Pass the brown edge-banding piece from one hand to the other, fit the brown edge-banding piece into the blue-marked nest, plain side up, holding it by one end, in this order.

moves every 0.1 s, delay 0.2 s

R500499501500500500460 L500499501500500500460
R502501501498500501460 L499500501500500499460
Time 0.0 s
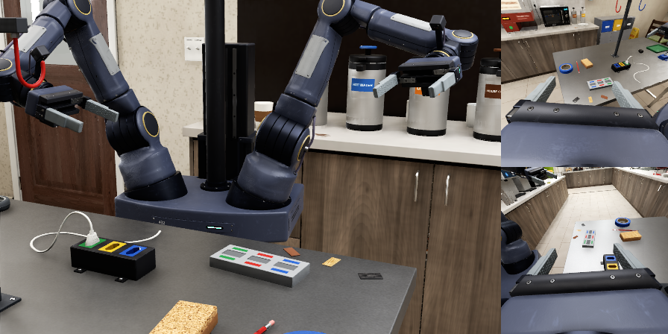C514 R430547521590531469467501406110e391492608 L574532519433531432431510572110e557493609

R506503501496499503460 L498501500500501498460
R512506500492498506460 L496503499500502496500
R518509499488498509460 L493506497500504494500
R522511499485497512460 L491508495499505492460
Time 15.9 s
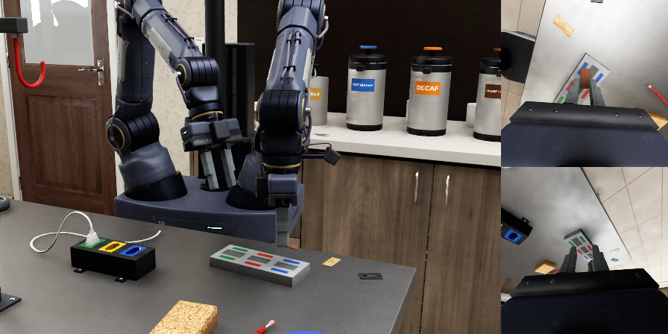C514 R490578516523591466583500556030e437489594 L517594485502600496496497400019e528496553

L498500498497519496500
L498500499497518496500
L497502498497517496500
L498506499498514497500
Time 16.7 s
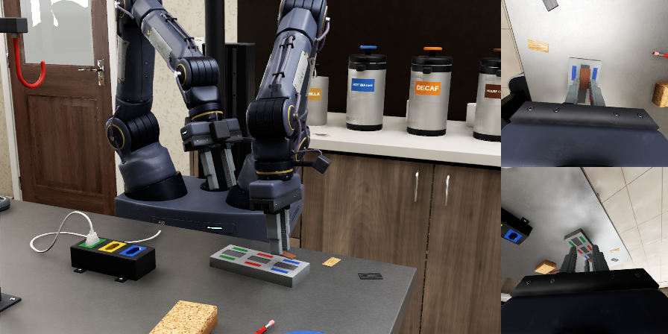C514 R490578516523591466583500556030e437489594 L516598483508599488451493413019e529496553

hold
hold
hold
hold
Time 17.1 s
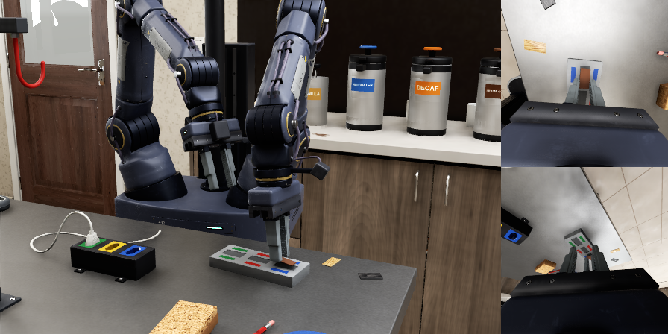C514 R490578516523591466583500556030e437489594 L516600482508599488451493413019e528497552

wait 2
L499501501501500502500
L500503500501500504500
L500503500501500503500
L500502501
L500501502501500500500
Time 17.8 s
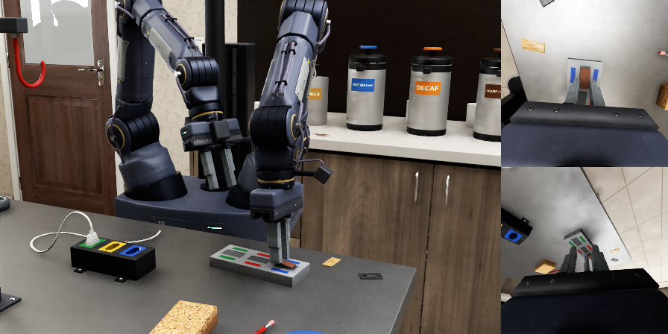C514 R490578516523591466583500556030e437489594 L516601482505599489451493413019e529497551

hold
L500500501502501499500
L500501502503501498500
L501501501
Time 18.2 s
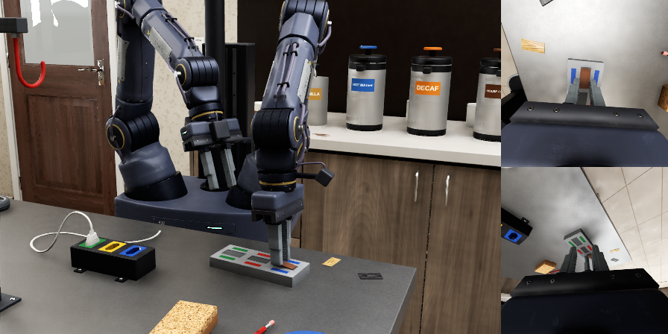C514 R490578516523591466583500556030e437489594 L516602482505599490451494413019e529498550

L501501501501500499500
L501500501501500499500
L500500501
L500500500
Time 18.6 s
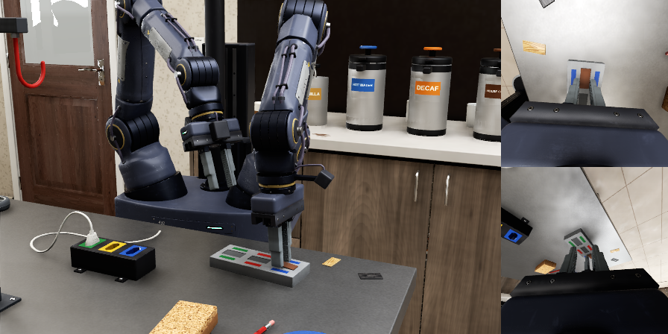C514 R490578516523591466583500556030e437489594 L517603482507600493450498413019e528499549

hold
hold
hold
L500499501500500500513
